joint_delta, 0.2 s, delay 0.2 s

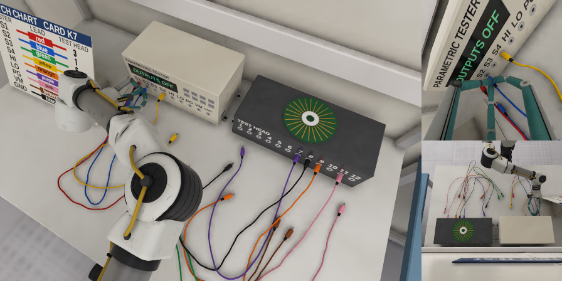R joints 109 1 -104 80 -129 68 87, 735 179 58, 78 8 -62, -62 -6 -78, 6, tips 0 -6 198, 11 4 199, -10 3 200. Torso joints 258. Base. Camera 386 -288 724, 40 21 -89, 47 -88 0

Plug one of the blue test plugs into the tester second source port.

R494500500483498489489494t500506498i481492492m520493492 B500500500
